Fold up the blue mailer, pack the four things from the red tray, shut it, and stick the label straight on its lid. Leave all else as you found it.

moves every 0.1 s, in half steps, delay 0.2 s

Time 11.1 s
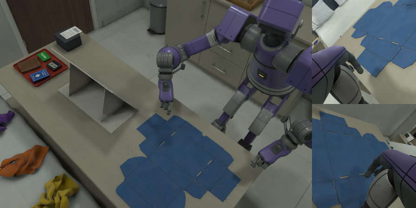C551 R520753453500600500507500400039t515509619i515582616m506543574r490540566e537742537 L613756385501600500593499537039t515491619i516418616m506457574r490460566e700742405

R508506503500480500500i501497498 L462500518500536500500i501503498
R508506503500478500500t500503498i500498499 L460502518502538500500t500497498i500502499
R510508503500478500500i501495499 L460502518502538502500i501505499
R510510501500478498500t500505499i501493498m500500497r500500497 L460502516500536502500t500495499i501507498m500500497r500499498
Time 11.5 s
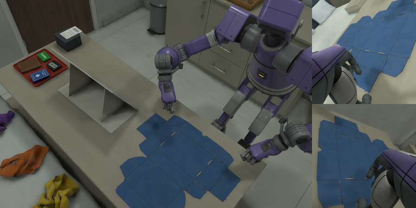C551 R523755454500600500525500403026t516518607i516575608m506543574r490540566e537742536 L604756388501600500600499507026t516482607i516425608m506457574r490460566e693741400

R510510501500480498500t500501500i500499500m501500500r500500499 L462500516500536500500t500499500i500501500m500499500r500499500
R508512503500480500500i499503501m500500501r500500501 L462502516500536500500i499497501m500500501
R508516503500478500500 L462504518500536502500i499496501r500501501
R508520503500478500500i500502500r500500501 L464508516500536500500
